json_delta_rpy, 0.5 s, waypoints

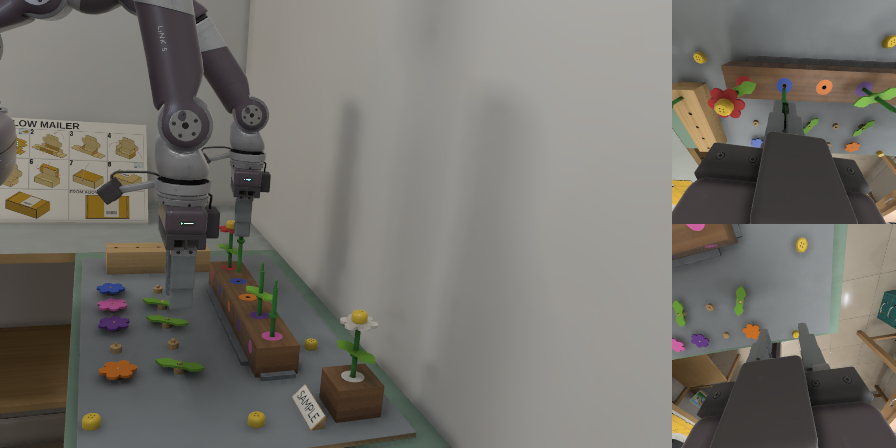R 372 -241 183, 0 0 -100, 0 -100 0, 40. L 536 123 167, -1 0 -100, -14 -99 0, 7. Base. Camera 268 -1025 491, 36 90 -25, 93 -35 10

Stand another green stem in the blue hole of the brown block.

{"right": {"position": {"x": -0.3, "y": 0.1, "z": 0.1}}, "left": {"position": {"x": -0.7, "y": -0.2, "z": -9.8}, "rotation": {"roll": 0.0, "pitch": -0.3, "yaw": -0.2}, "grip": 0.00}, "base": {"forward": 0.1, "left": -0.1, "turn_left": 0.0}}
